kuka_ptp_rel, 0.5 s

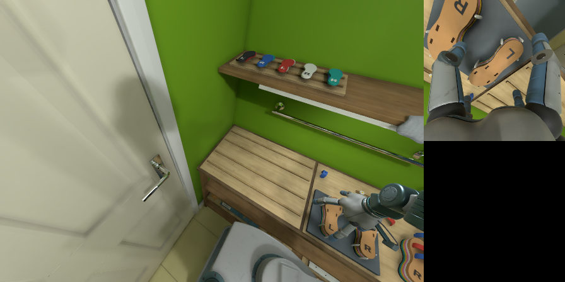R joints 75 -79 0 135 1 38 -84, 401 -147 864, 13 -1 -99, 5 100 0, 144, tips 0 -82 161, 101 0 154, 0 81 161, -101 0 154. Torso joints 527. Base. Camera 4 205 1494, 53 35 -77, 55 -83 0

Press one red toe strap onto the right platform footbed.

PTP_REL {A1 0.25, A2 1.71, A3 0.40, A4 -1.83, A5 -0.42, A6 1.55, A7 -0.68}
GRIP(155.5)
SET_thumb({thumb_x 0.0, thumb_y 6.7, thumb_z -0.9})
SET_index({index_x -9.5, index_y 0.0, index_z -0.3})
SET_middle({middle_x 0.0, middle_y -8.5, middle_z -0.5})
SET_ring({ring_x 9.4, ring_y 0.0, ring_z -0.4})
